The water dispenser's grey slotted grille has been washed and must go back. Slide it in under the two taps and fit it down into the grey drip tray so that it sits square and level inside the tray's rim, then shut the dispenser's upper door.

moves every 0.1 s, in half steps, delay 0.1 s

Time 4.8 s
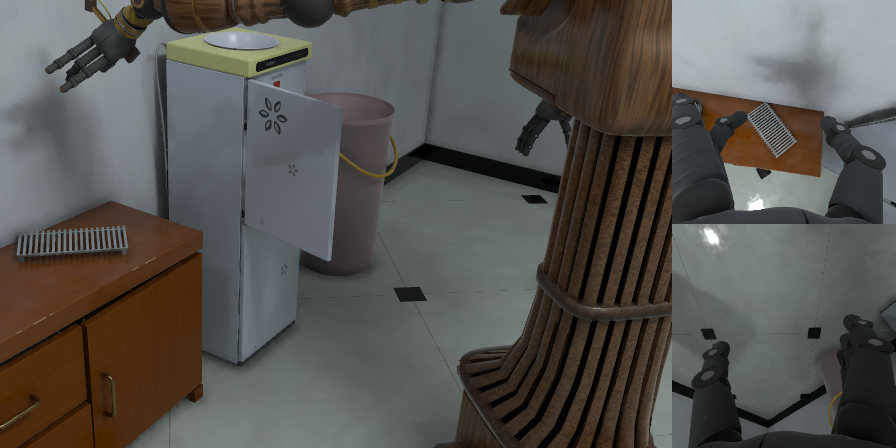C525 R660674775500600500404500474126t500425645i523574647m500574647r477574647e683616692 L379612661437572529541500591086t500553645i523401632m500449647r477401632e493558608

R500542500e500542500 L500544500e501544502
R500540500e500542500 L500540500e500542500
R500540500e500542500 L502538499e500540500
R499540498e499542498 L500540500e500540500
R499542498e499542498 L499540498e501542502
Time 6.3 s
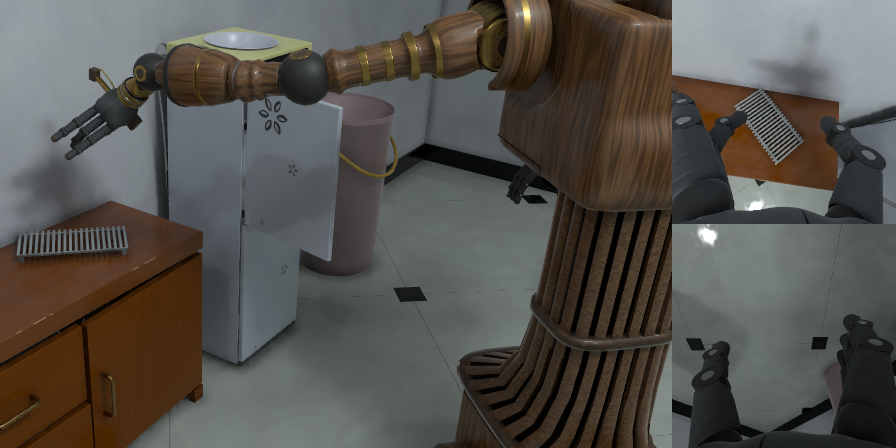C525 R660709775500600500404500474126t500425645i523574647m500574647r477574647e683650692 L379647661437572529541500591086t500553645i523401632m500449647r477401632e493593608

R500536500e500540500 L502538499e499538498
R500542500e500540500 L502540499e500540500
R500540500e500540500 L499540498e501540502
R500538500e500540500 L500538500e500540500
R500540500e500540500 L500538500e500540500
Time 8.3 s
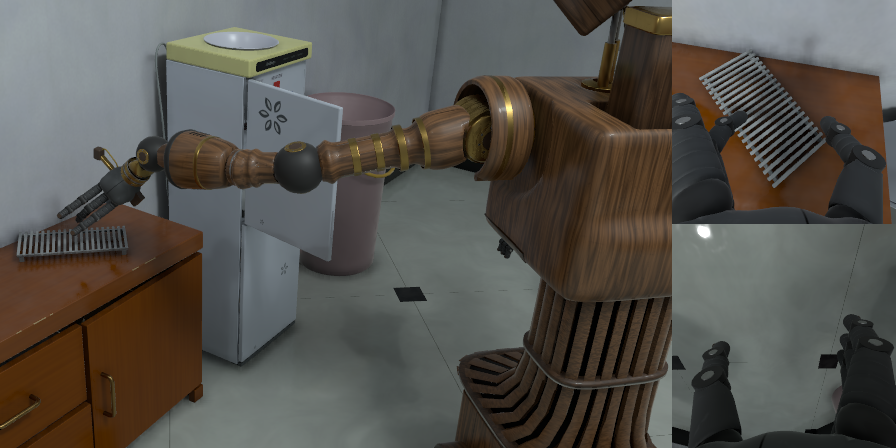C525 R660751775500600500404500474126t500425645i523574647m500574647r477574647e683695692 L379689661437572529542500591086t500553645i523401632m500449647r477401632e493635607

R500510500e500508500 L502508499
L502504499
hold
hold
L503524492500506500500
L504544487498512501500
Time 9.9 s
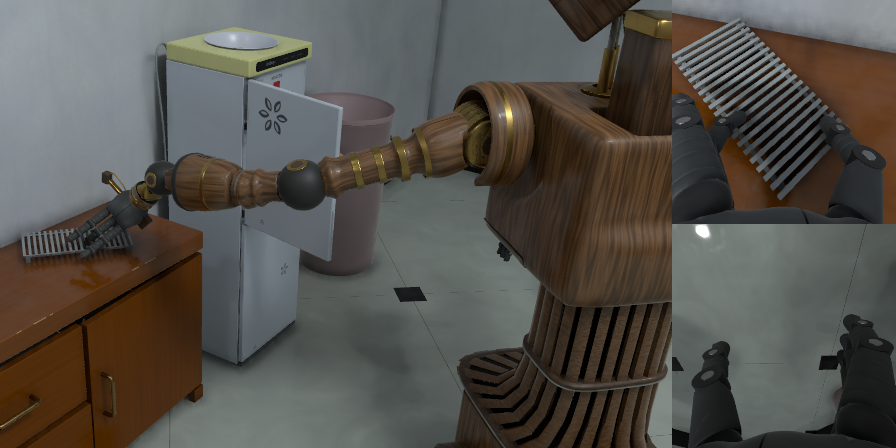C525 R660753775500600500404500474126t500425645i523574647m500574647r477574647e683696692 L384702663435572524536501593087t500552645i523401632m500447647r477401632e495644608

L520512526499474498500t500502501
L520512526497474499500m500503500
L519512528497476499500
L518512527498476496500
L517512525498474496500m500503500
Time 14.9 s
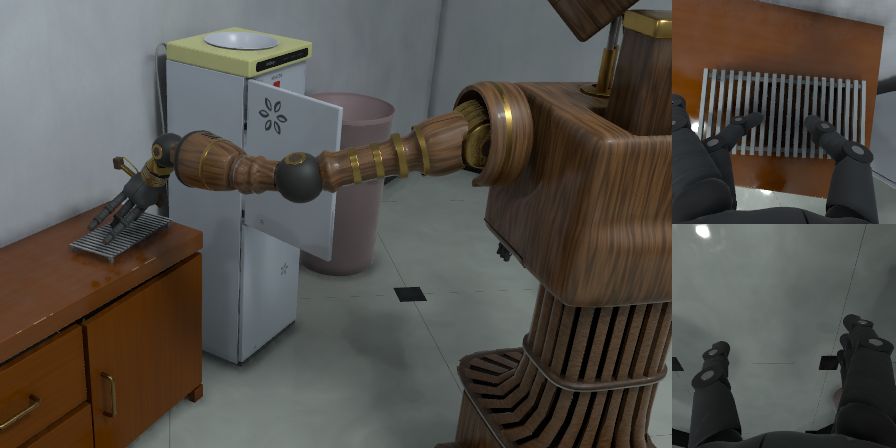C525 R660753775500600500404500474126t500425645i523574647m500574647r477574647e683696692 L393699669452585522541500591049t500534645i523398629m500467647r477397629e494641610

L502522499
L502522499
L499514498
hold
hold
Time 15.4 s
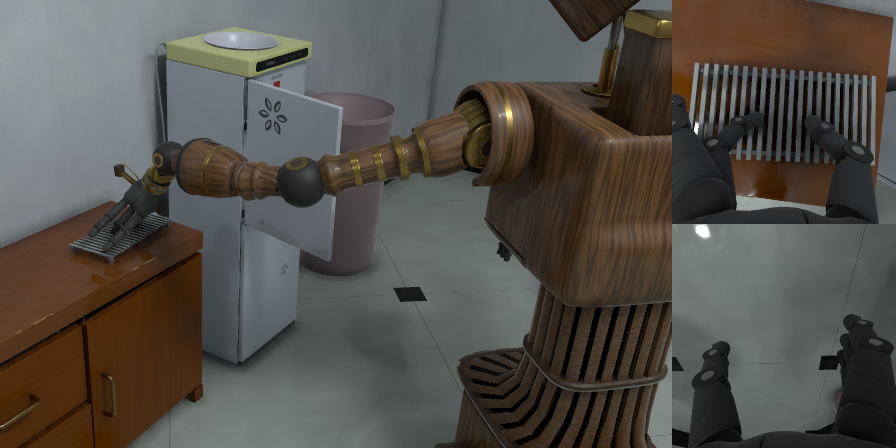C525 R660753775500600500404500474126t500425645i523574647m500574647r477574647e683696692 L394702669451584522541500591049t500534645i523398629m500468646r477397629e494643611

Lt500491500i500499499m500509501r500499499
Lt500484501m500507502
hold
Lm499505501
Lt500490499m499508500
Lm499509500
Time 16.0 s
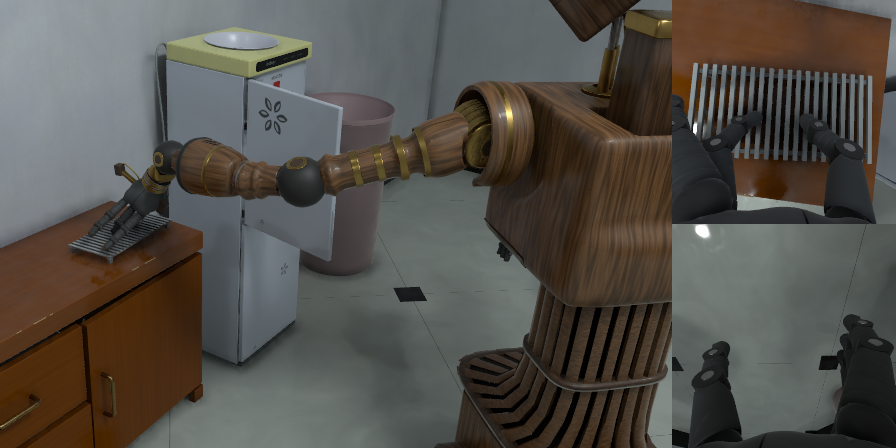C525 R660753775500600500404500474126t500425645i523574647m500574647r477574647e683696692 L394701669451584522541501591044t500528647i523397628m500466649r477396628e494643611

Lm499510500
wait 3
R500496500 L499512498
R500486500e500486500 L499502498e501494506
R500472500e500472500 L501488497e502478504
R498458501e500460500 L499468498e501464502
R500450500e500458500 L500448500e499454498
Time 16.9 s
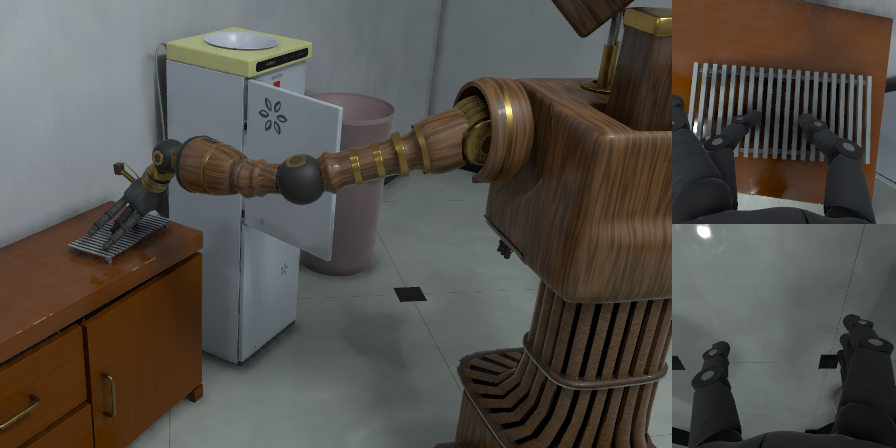C525 R660748775500600500404500474126t500425645i523574647m500574647r477574647e683691692 L393700669452585521541500591043t500527647i523397628m500465650r477396628e494639611

R500448500e500458500 L500442500e498450496
R500454500e500460500 L502452499e499454498
R500460500e500460500 L502458499e500458500
R500462500e500460500 L500460500m500512499e501460502
R500460500e500460500 L500460500e501460502
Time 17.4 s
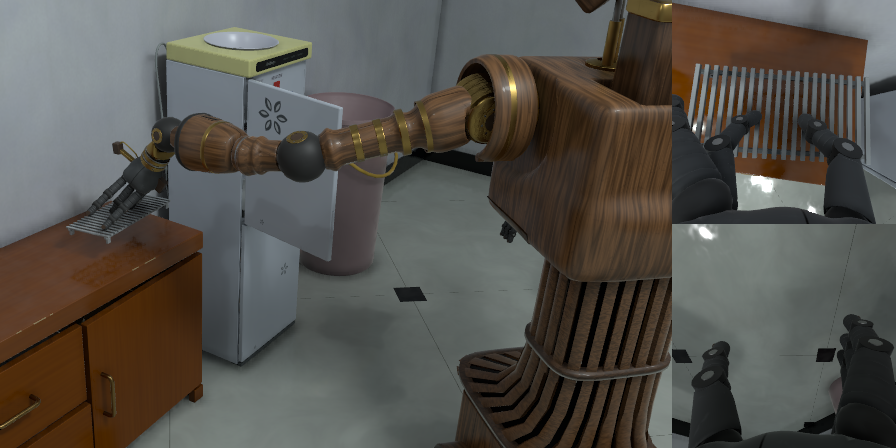C525 R660737775500600500404500474126t500425645i523574647m500574647r477574647e683681692 L394687669452585522541500591043t500526647i523397628m500465650r477396628e494629611

R500460500e500460500 L500460500e501462502
R500460500e500460500 L500460500e500460500
R500460500e500460500 L502458499e500460500
R500462500e500460500 L502460499e500460500
R500464500e500460500 L499462498e501462502
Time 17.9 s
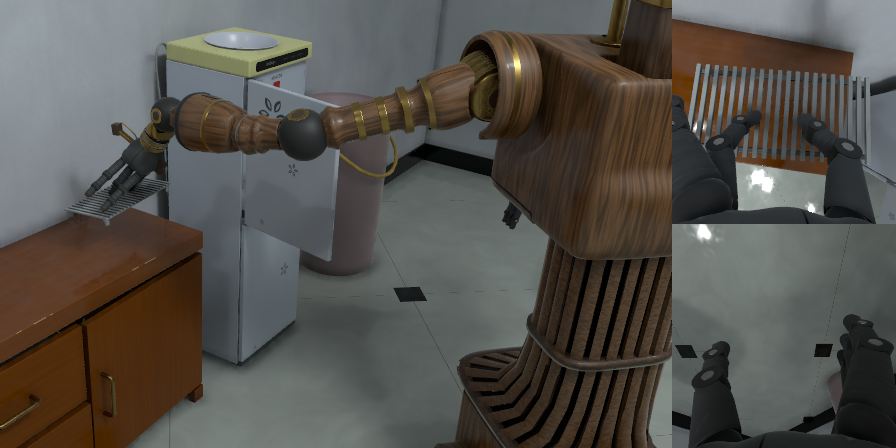C525 R660724775500600500404500474126t500425645i523574647m500574647r477574647e683668692 L394675669452585522541500591043t500526647i523397628m500466651r477396628e494615611

R500470500e500460500 L500472500e503468505
R500484500e500474500 L500484500e503482505
hold
hold
hold
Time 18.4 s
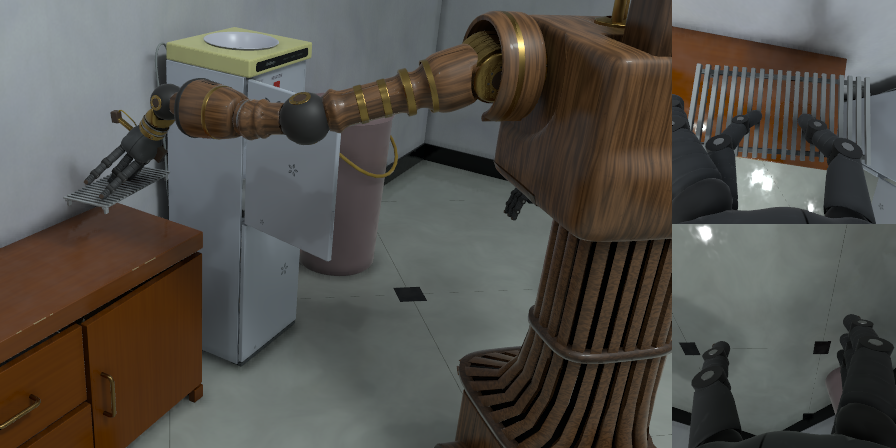C525 R660720775500600500404500474126t500425645i523574647m500574647r477574647e683662692 L393671669452585522541500591043t500526647i523397628m500466651r477396628e494611612

hold
L505498502499500498500
L526502507494500496500
L549508513487500496500
L573512512481498494500
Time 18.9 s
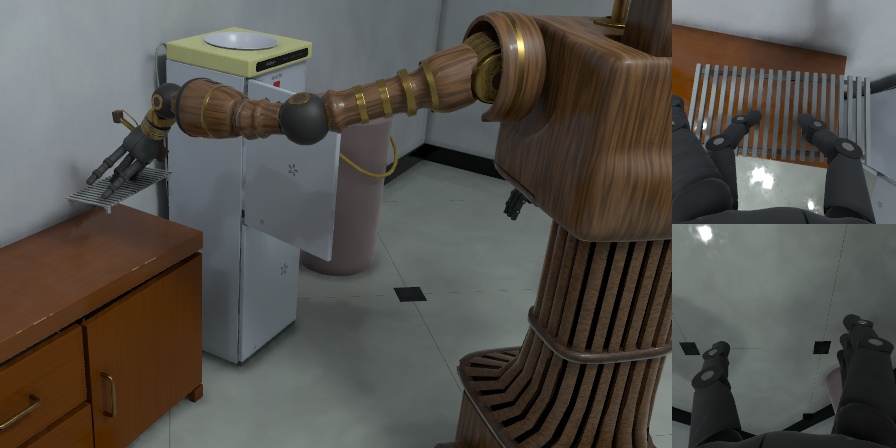C525 R660720775500600500404500474126t500425645i523574647m500574647r477574647e683662692 L397671670453586519541503591043t500526647i523397628m500466651r477396628e495610609

L590516513478498493500
L600522512477498494500
L603524508479498495500
L602524502482498496500
L602526497482498496500
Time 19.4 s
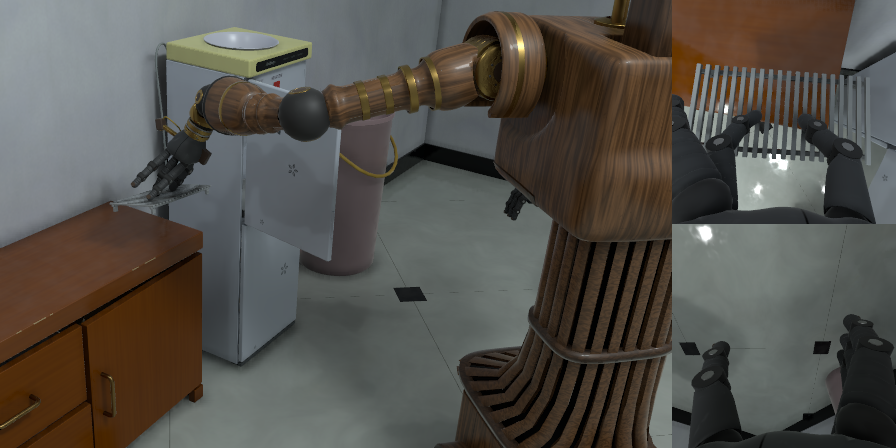C525 R660720775500600500404500474126t500425645i523574647m500574647r477574647e683662692 L423677672456590501540519590043t500526647i523397628m500466651r477396628e494603602

L599530492484498495500
L596538485487500496500
L591546476489502497500
L583554469492502497500
L576562463495502496500
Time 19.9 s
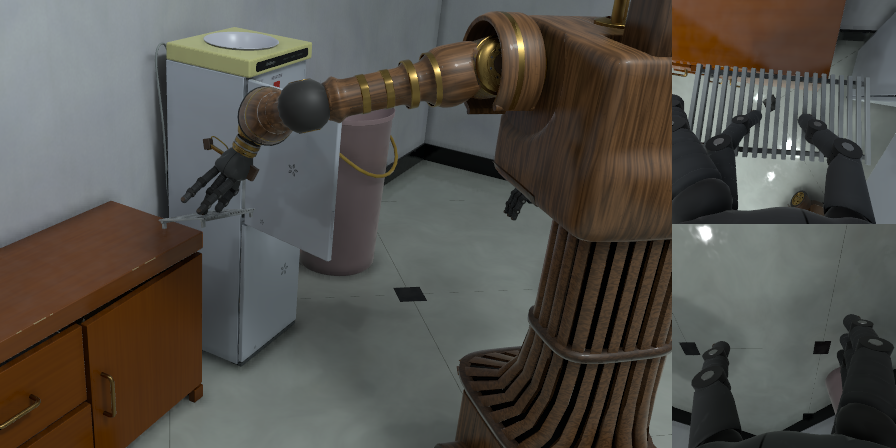C525 R660720775500600500404500474126t500425645i523574647m500574647r477574647e683662692 L449688668458590489540529587043t500526647i523397628m500466651r477396628e494601598

L569568460
L567570459501502497500
L568570458501504497500
L568566458503504496500
L572564461505502497500
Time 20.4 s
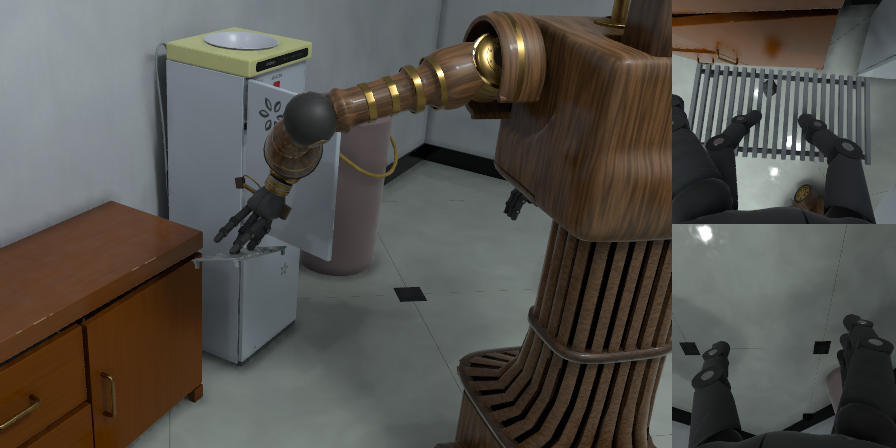C525 R660720775500600500404500474126t500425645i523574647m500574647r477574647e683662692 L466705658459591489543529586043t500526647i523397628m500466651r477396628e498607592

L578558464506502499500
L585552468509502500500
L592544478511504499500
L596538487511502499500
L599528496511500499500
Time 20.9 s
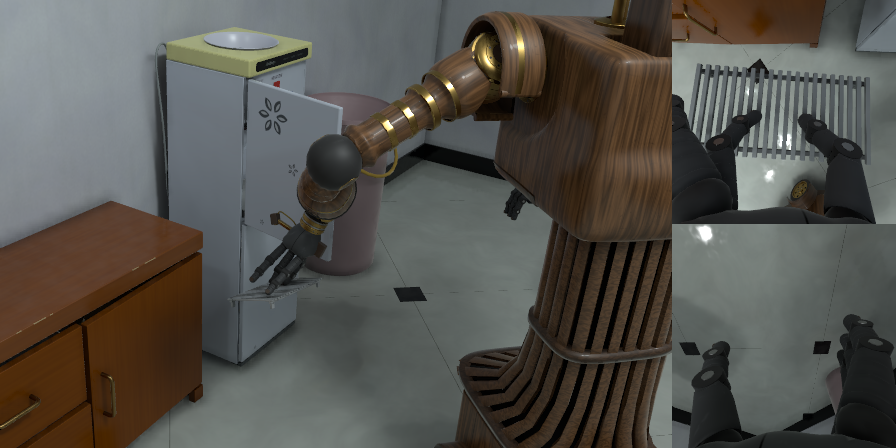C525 R660720775500600500404500474126t500425645i523574647m500574647r477574647e683662692 L489721649461592497546522586043t500526647i523397628m500466651r477396628e510622578

L603520508513500500500
L602512520515498499500
L600508532514498497500
L593502545514498497500
L586498557514496497500
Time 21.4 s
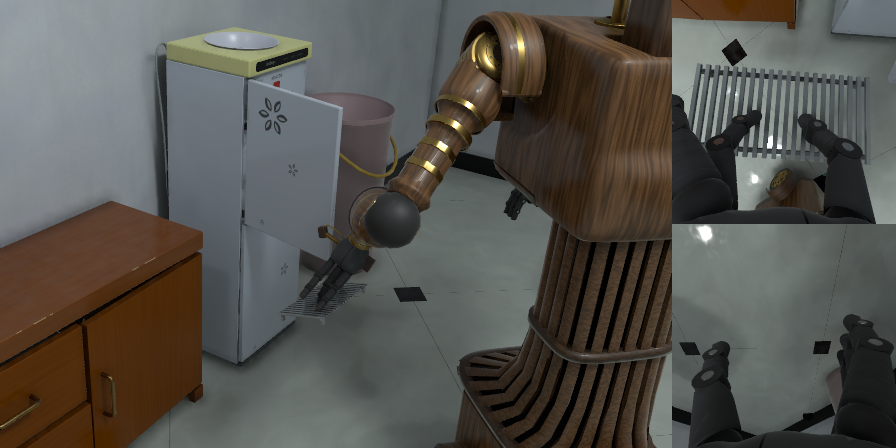C525 R660720775500600500404500474126t500425645i523574647m500574647r477574647e683662692 L516726653462592508545511589043t500526647i523397628m500466651r477396628e539643567

L575494572513496495500
L564492582512498496500
L550488589510498497500
L539486594510498497500
L529484600509500495500
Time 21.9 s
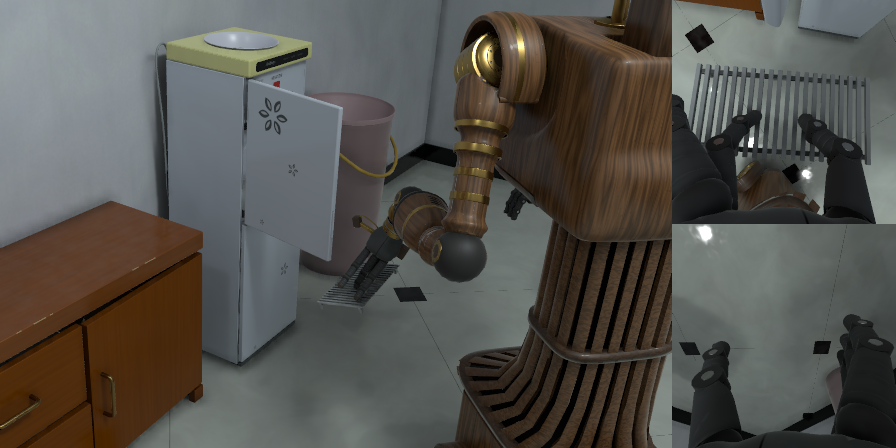C525 R660720775500600500404500474126t500425645i523574647m500574647r477574647e683662692 L535724673464592517542500591043t500526647i523397628m500466651r477396628e571662579

L518482601507500496500
L505478601506500499500
L492474598505500502500
L476470598505502504500
L464468592503504505500
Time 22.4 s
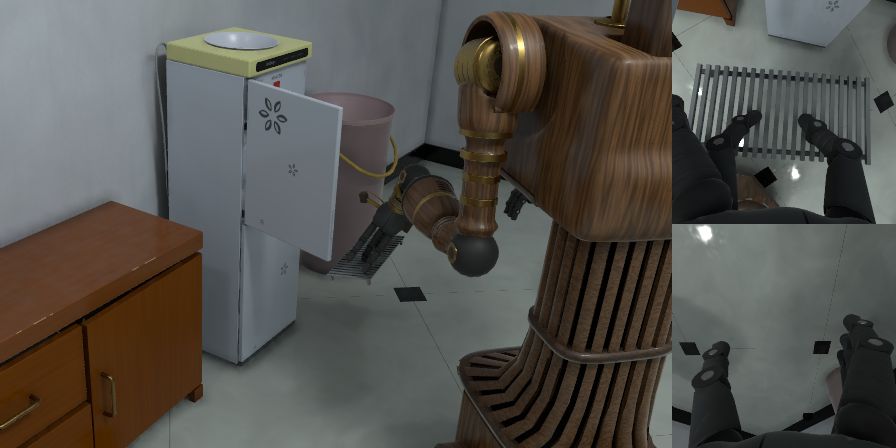C525 R660720775500600500404500474126t500425645i523574647m500574647r477574647e683663692 L538718703465591524542493590043t500526647i523397628m500466651r477396628e580672609

L452466585502504508500
L444464578502502508500
L436462573501504511500
L432460569501504511500
L427460564501504511500
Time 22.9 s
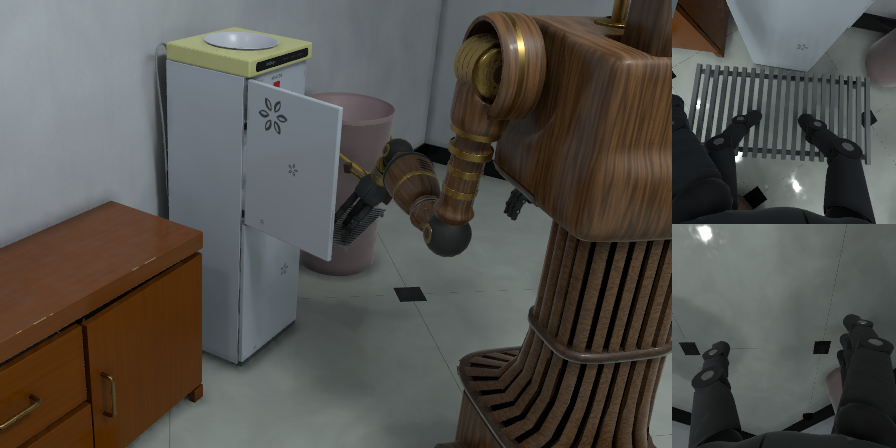C525 R660720775500600500404500474126t500425645i523574647m500574647r477574647e683663692 L523709726458587526546496589043t500526647i523397628m500466651r477396628e567671631

L426462562501504511500
L428462557501504511500
L432464551501504511500
L447472536500502509500
L464480523
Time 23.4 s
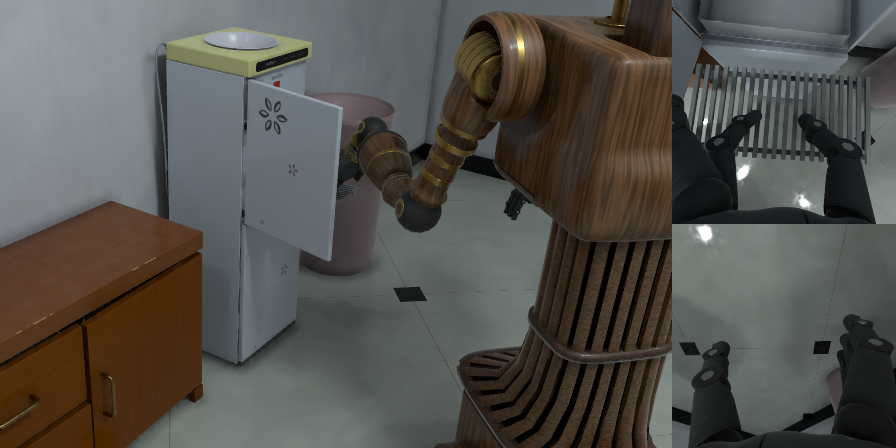C525 R660720775500600500404500474126t500425645i523574647m500574647r477574647e683662692 L504699742451583527549500587043t500526647i523397628m500466651r477396628e555666645

L481488512500500504500
L490492507
hold
hold
L499498498
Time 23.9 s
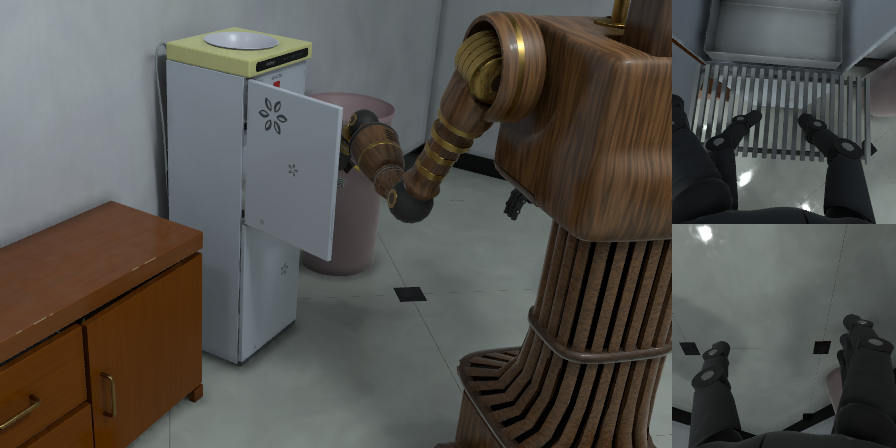C525 R660720775500600500404500474126t500425645i523574647m500574647r477574647e683662692 L500697744449582527549502587043t500526647i523397628m500466651r477396628e553665648

hold
hold
hold
L479504506
L455508514
L438508520
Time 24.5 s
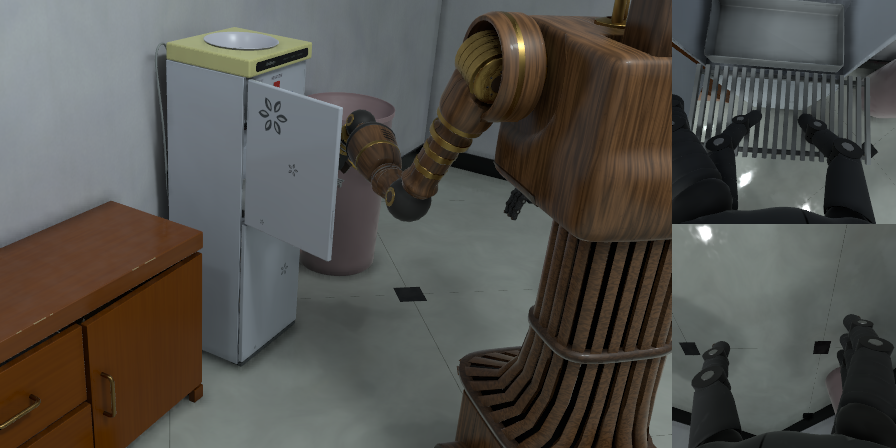C525 R660720775500600500404500474126t500425645i523574647m500574647r477574647e683662692 L495698746449582527549502587043t500526647i523397628m500466651r477396628e550663649

L432508526
L432506530
L435504531
L437502530
L437500530
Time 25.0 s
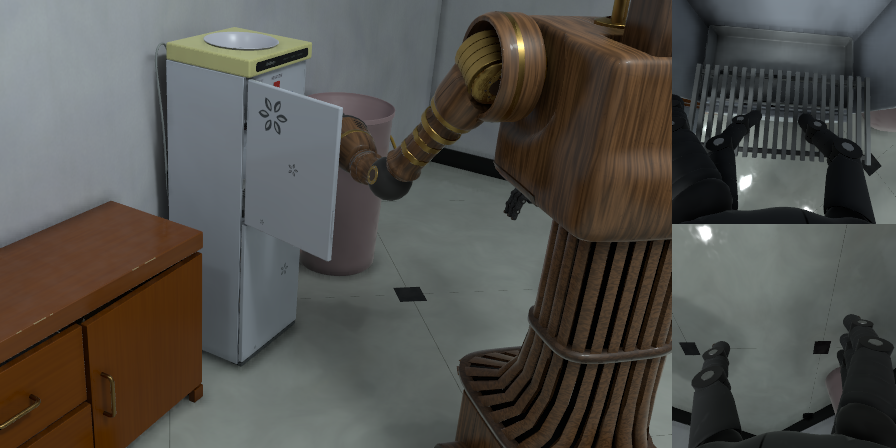C525 R660720775500600500404500474126t500425645i523574647m500574647r477574647e683663692 L478700753449582527549502587043t500526647i523397628m500466651r477396628e542656657

L440500528
L447500525
L455500518
L464502514
L480508508
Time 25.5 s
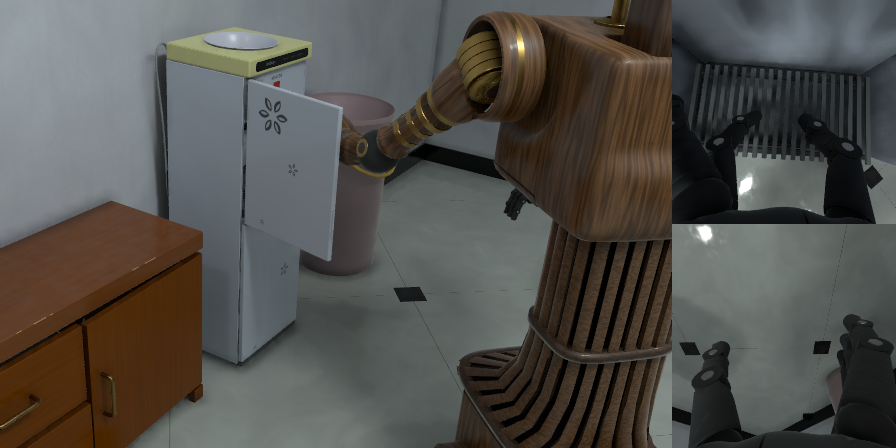C525 R660720775500600500404500474126t500425645i523574647m500574647r477574647e683663692 L462701760449582527549502587043t500526647i523397628m500466651r477396628e535643670

L493514504
L500516500
L500516500
L500516500
L503516501
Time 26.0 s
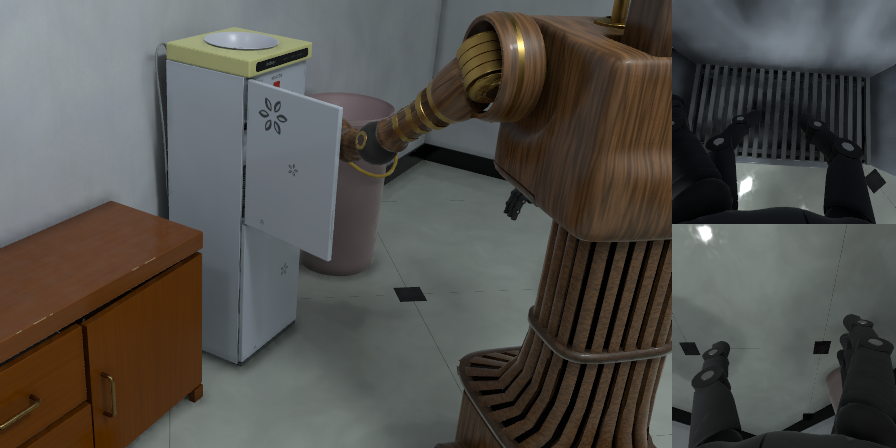C525 R660720775500600500404500474126t500425645i523574647m500574647r477574647e683662692 L461705760449582527549502587043t500526647i523397628m500466651r477396628e534641672

L502516499
L500512500
L500508500
L500504500
hold
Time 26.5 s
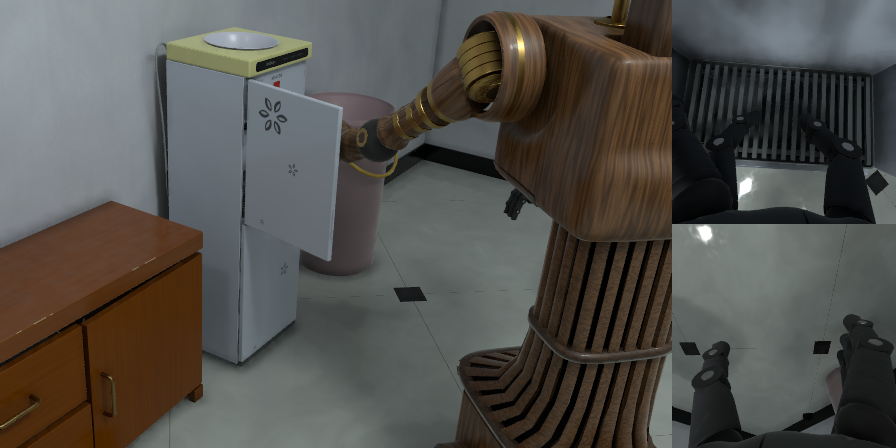C525 R660720775500600500404500474126t500425645i523574647m500574647r477574647e683662692 L461708761449581527549502587043t500526647i523397628m500465651r477396628e535640674

hold
hold
L501496497
L501488497
hold
L500494500
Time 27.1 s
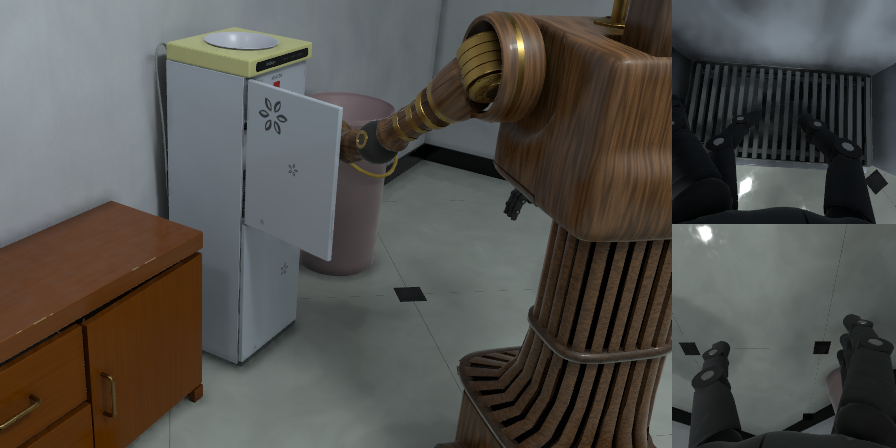C525 R660720775500600500404500474126t500425645i523574647m500574647r477574647e683663692 L462707761449582527549502587043t500526647i523397628m500465651r477396628e535641673

hold
hold
Lt500511499m500498500
Lt500518498m500496500
Lm500494500
Lt500507498m500496498
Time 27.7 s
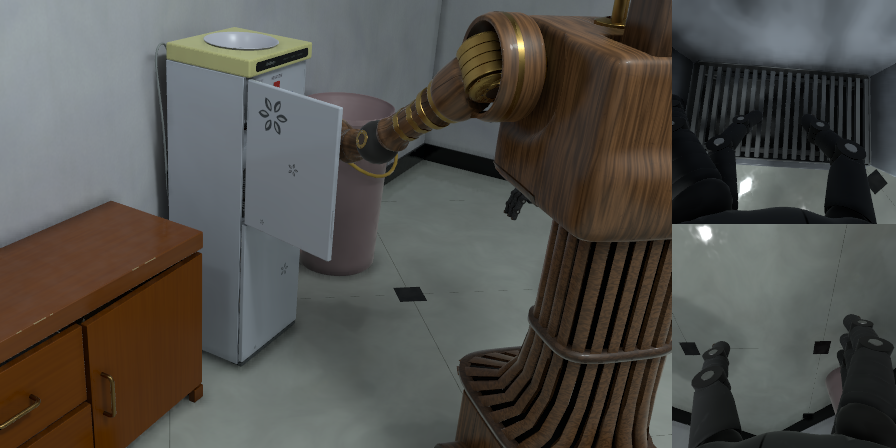C525 R660720775500600500404500474126t500425645i523574647m500574647r477574647e683662692 L462707761449582527549502587050t500533647i523397628m500465651r477396628e535641673

Lt500496499m500497497
Lt500491499
Lt500492500m500499498
Lt500494500
Lm500500499
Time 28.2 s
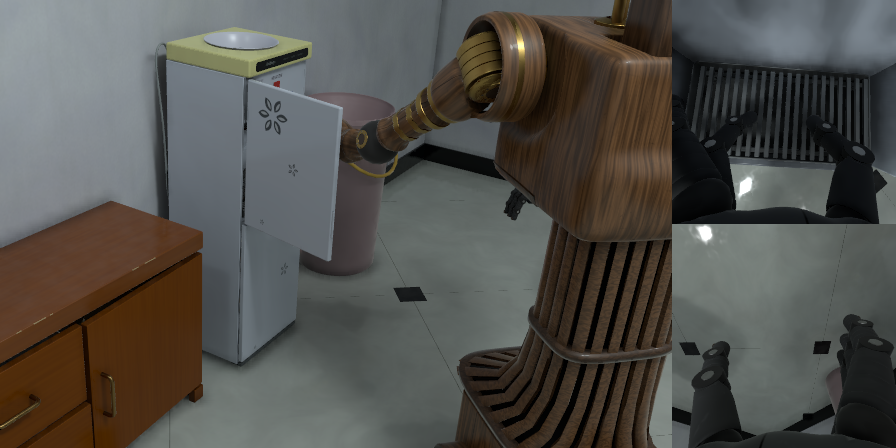C525 R660720775500600500404500474126t500425645i523574647m500574647r477574647e683662692 L462707761449582527549502587056t500534645i523397628m500461648r477396628e535641673

hold
hold
L499486498
L499472498
L499472498
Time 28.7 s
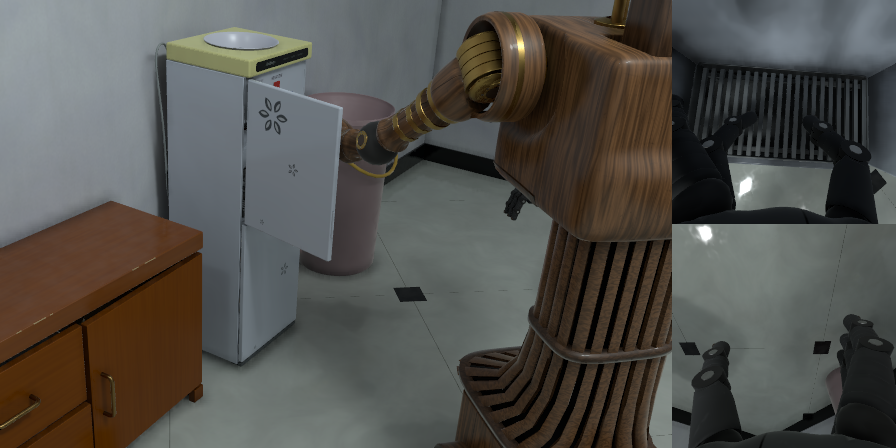C525 R660720775500600500404500474126t500425645i523574647m500574647r477574647e683662692 L461704760449582527549502587053t500532645i523397628m500461647r477396628e534642672

L499478498
L499486498
L500492500
L500496500
hold
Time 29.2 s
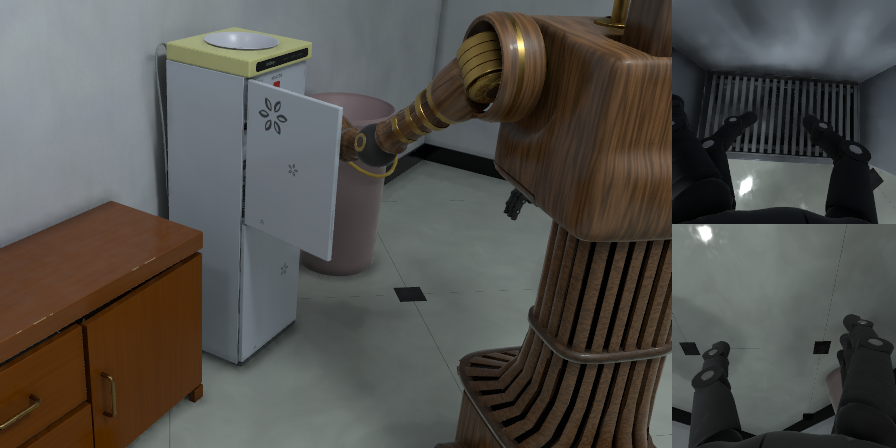C525 R660720775500600500404500474126t500425645i523574647m500574647r477574647e683662692 L461700760449582527549502587053t500532645i523397628m500461647r477396628e534642671

hold
L524498490
L552498478
R501498497 L574498469
L585496463
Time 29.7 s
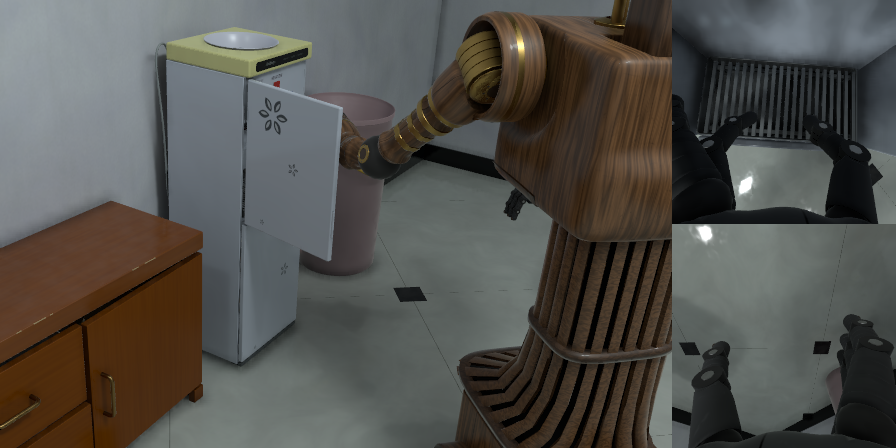C525 R660720775500600500404500474126t500425645i523574647m500574647r477574647e683663692 L471700756449582527549502587053t500532645i523397628m500461647r477396628e538651663

L592500455500502500500
L594508452501504502500
L586530449506510504500
L580552450512516505500
L573560445513520507500
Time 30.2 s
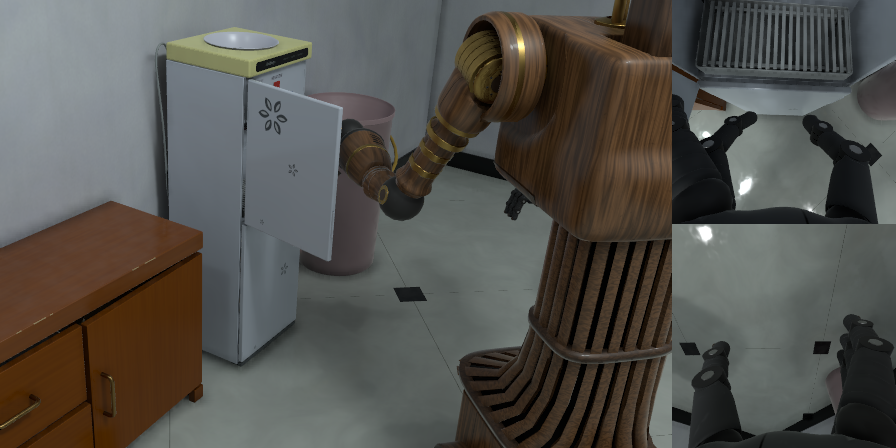C525 R660720775500600500404500474126t500425645i523574647m500574647r477574647e683663692 L495706743449579535556499583053t500531645i523397628m500461647r477396628e551666641

L570560439515522508500
L566556435517522507500
L565554433516522505500
L564554431515524503500
L564554427515524503500
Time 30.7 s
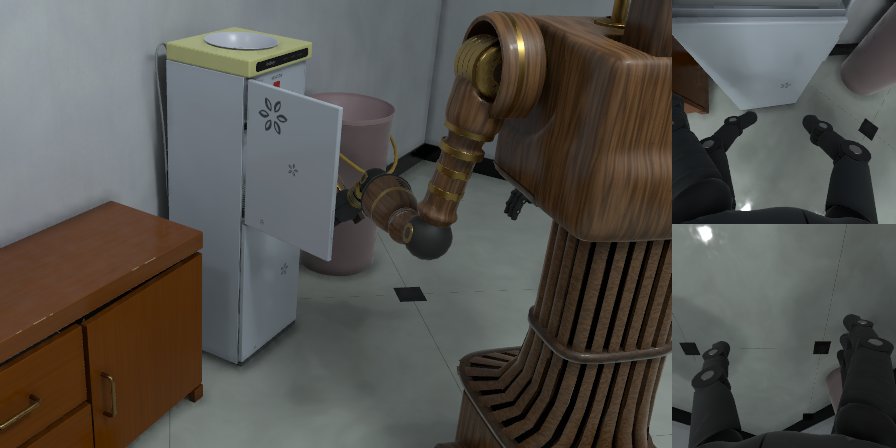C525 R660720775500600500404500474126t500425645i523574647m500574647r477574647e683663692 L514721726454569556572492569053t500531645i523397628m500461647r477396628e562670611

L563550425518524504500
L562548423518526504500
L558546421516528505500
L552544417517528503500
L539536415517528503500
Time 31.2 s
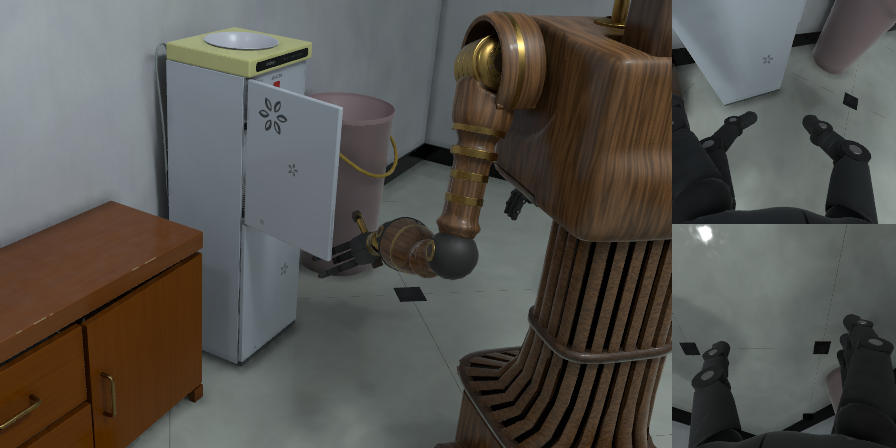C525 R660720775500600500404500474126t500425645i523574647m500574647r477574647e683663692 L530734705468558575587486547053t500531645i523397628m500461647r477396628e569665585

L520528411518528504500
L494516409518530504500
L471504409518532504500
L451490413518532504500
L436478418518532504500
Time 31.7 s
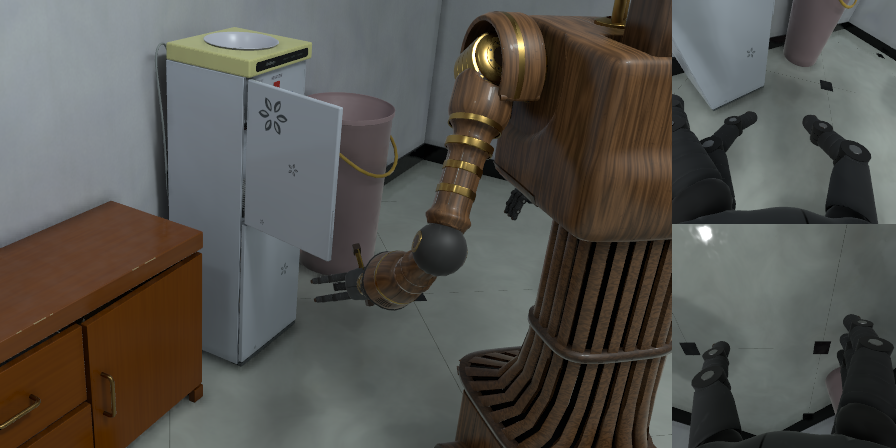C525 R660720775500600500404500474126t500425645i523574647m500574647r477574647e683663692 L527737680490543590597484518053t500531645i523397628m500461647r477396628e554652570

L427468427517532507500
L422462435517530507500
L419454447516530505500
L418444463516530505500
L420436489517528507500
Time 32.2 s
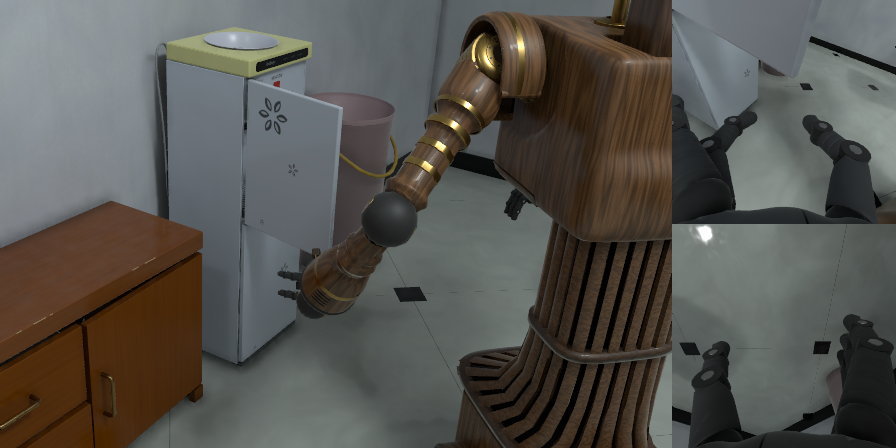C525 R660720775500600500404500474126t500425645i523574647m500574647r477574647e683663692 L507725664516530594598489487053t500531645i523397628m500461647r477396628e530639570

L424430514518526509500
L437430535517524507500
L450434548514520506500
L465446545511516503500
L477460534508510503500
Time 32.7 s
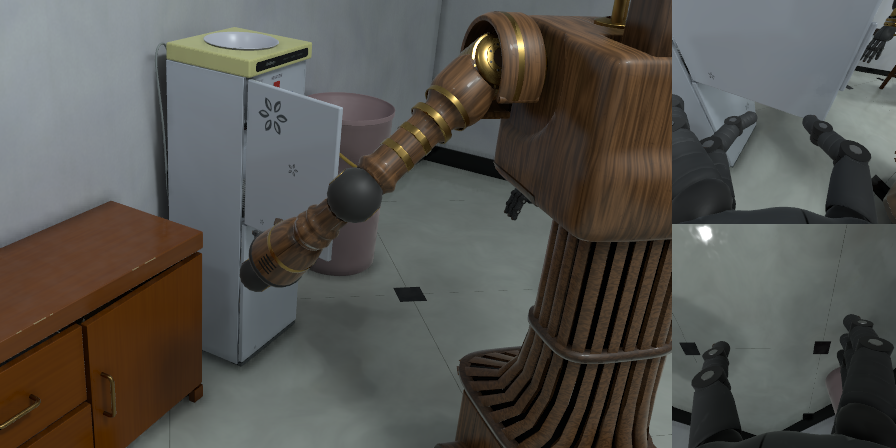C525 R660720775500600500404500474126t500425645i523574647m500574647r477574647e683663692 L491707673535519592594498465053t500531645i523397628m500461647r477396628e517635581

L489480519
L496492506501502502500
hold
L500500500
L505502502
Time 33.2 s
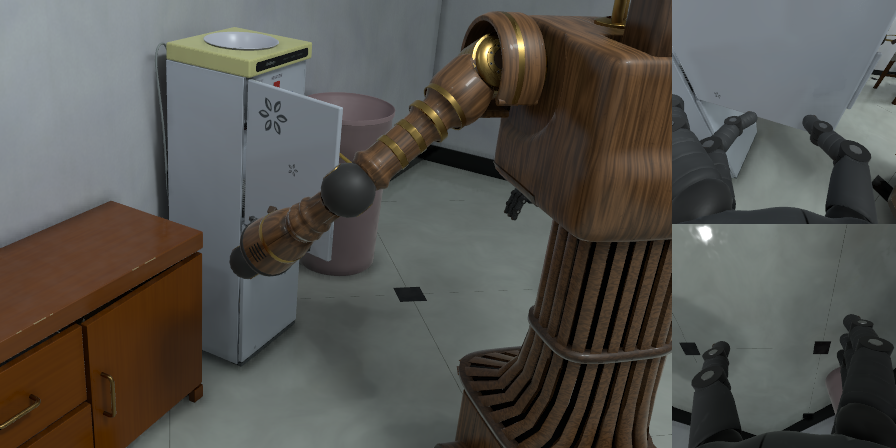C525 R660720775500600500404500474126t500425645i523574647m500574647r477574647e683663692 L490704675537518591593500463053t500531645i523397628m500461647r477396628e516634583

L522500513501498497500
L541500528501498493500
L559500540502496490500
L569500548503494487500
L574500552503492485500
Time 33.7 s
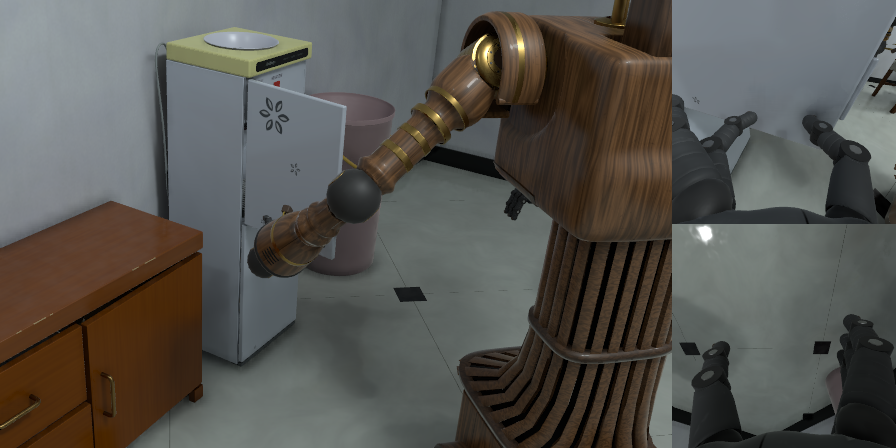C525 R660720775500600500404500474126t500425645i523574647m500574647r477574647e683663692 L502705683535514593594494466053t500531645i523397628m500461647r477396628e520638581

L572498557505488484500
L568496562507484483500
L562494565507482483500
L558492569508482480500
L554490571509480478500
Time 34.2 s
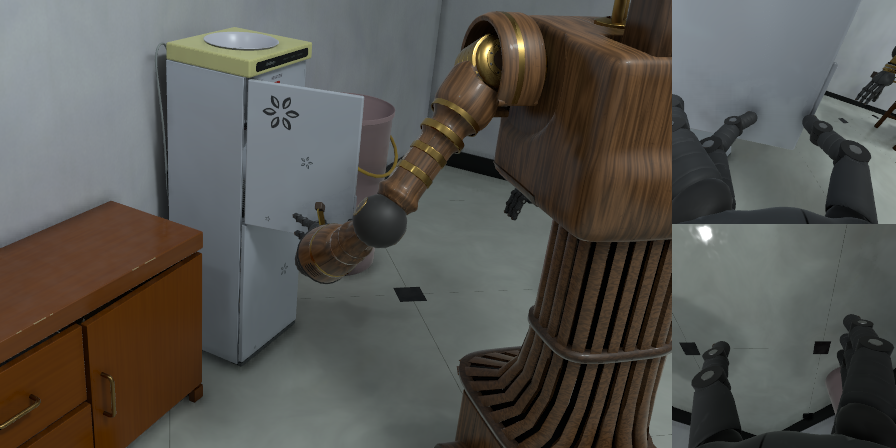C525 R660720775500600500404500474126t500425645i523574647m500574647r477574647e683663692 L518704699524504597596481477053t500531645i523397628m500461647r477396628e531647581

L549486574506480477500
L542484577506480477500
L533482582507480478500
L525482584505480479500
L515480587503480480500
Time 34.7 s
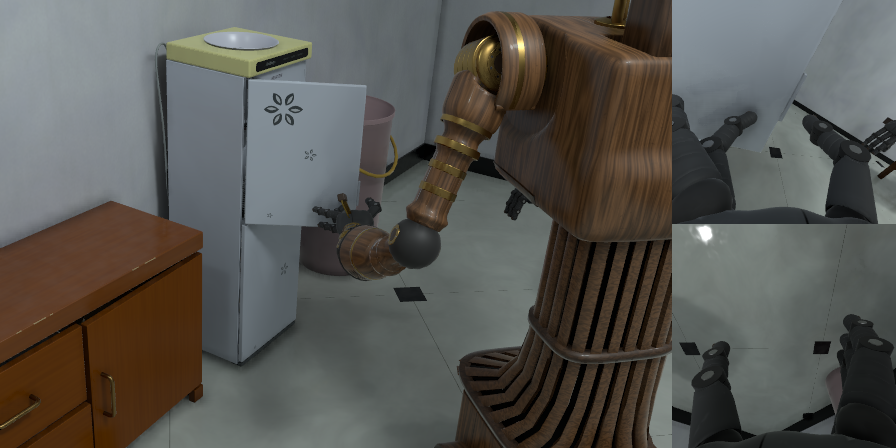C525 R660720775500600500404500474126t500425645i523574647m500574647r477574647e683663692 L530699723502493600591460495053t500531645i523397628m500461647r477396628e553664592

L507482588501482479500
L500484588499484480500
L494484589496484484500
L487486588494486485500
L478488585493486486500
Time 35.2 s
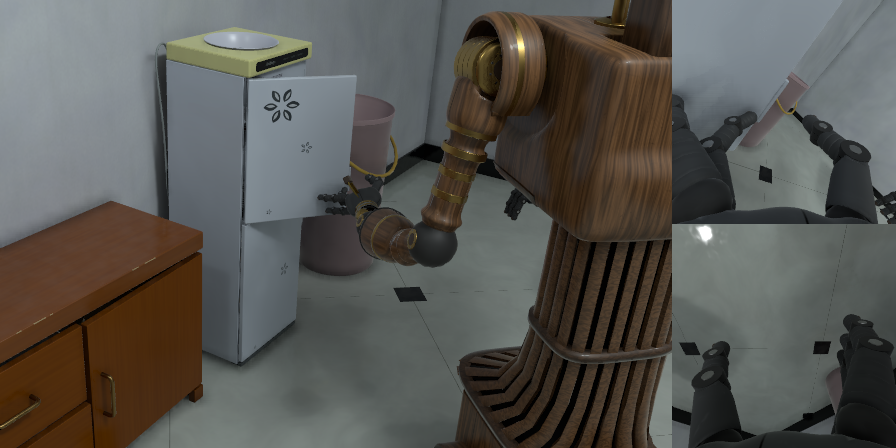C525 R660720775500600500404500474126t500425645i523574647m500574647r477574647e683663692 L529695748485495599583445509053t500531645i523396628m500461647r477396628e562671612

L471490584491486487500
L466490583489486488500
L460492576487488488500
L458494567488488490500
L463498550490490494500
